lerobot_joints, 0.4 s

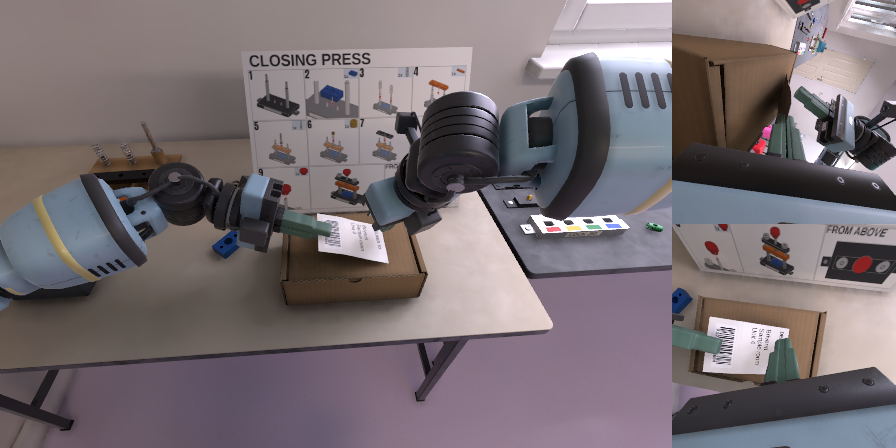R joints 136 29 -105 107 -103 64 57, 559 -65 110, 38 18 -91, 44 -90 0, 0. L joints 97 40 -74 92 -42 46 17, 541 33 107, -5 -96 -28, 3 -28 96, 0. Torso joints 311. Base. Camera 224 3 462, 68 2 -73, 3 -100 0
{"right_j1.pos": 135.9, "right_j2.pos": 29.2, "right_j3.pos": -104.6, "right_j4.pos": 107.5, "right_j5.pos": -102.8, "right_j6.pos": 63.9, "right_j7.pos": 56.7, "right_grip.pos": 0, "left_j1.pos": 96.9, "left_j2.pos": 40.3, "left_j3.pos": -73.9, "left_j4.pos": 91.9, "left_j5.pos": -42.1, "left_j6.pos": 45.9, "left_j7.pos": 17.4, "left_grip.pos": 0, "t1.pos": 311.3, "forward.pos": 0.0, "left.pos": 0.0, "turn_left.pos": 0.0}

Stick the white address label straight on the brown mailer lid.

{"right_j1.pos": 132.6, "right_j2.pos": 26.4, "right_j3.pos": -105.7, "right_j4.pos": 106.4, "right_j5.pos": -107.1, "right_j6.pos": 62.6, "right_j7.pos": 60.1, "right_grip.pos": 0, "left_j1.pos": 98.0, "left_j2.pos": 40.6, "left_j3.pos": -77.2, "left_j4.pos": 91.2, "left_j5.pos": -43.4, "left_j6.pos": 45.7, "left_j7.pos": 17.7, "left_grip.pos": 0, "t1.pos": 312.2, "forward.pos": 0.0, "left.pos": -0.1, "turn_left.pos": 0.0}
